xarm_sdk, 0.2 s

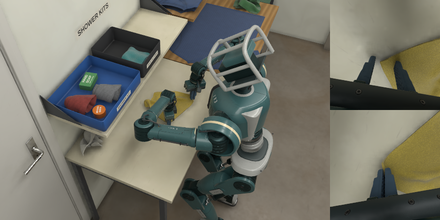R 318 -221 811, 6 9 -99, 71 69 11, 3. L 379 -12 798, 3 -5 -100, 58 -81 6, 40. Base. Camera -107 1062 2255, 28 -59 -76, -91 -41 -1
right.set_servo_cartesian([318.3, -221.2, 811.2, 173.9, -1.0, 134.2])
right.set_gripper_position(23)
left.set_servo_cartesian([379.2, -12.3, 798.4, 176.5, 0.4, 35.4])
left.set_gripper_position(308)
base.move(0.0, 0.0, 0.0)

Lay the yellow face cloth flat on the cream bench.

right.set_servo_cartesian([318.4, -221.3, 811.3, 174.0, -1.0, 134.3])
right.set_gripper_position(30)
left.set_servo_cartesian([379.2, -12.3, 795.7, 176.5, 0.4, 35.4])
base.move(0.0, -0.1, 0.0)
